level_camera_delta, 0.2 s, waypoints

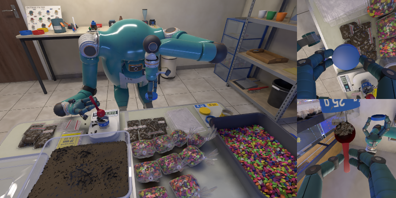R -246 411 558, 88 -36 -32, 31 -8 95, 8, tips 0 -13 145, 12 12 146, -12 12 146. L 13 404 634, 0 100 0, -15 0 -99, 53, tips 0 35 145, 12 -35 146, -12 -35 147. Base. Camera 576, 0 56 83, 100 1 0

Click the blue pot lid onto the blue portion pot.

R498500502497499495492t500522489i500480490m500479490 L500500500500500500485t500485497i500513498m500514498 B500500500
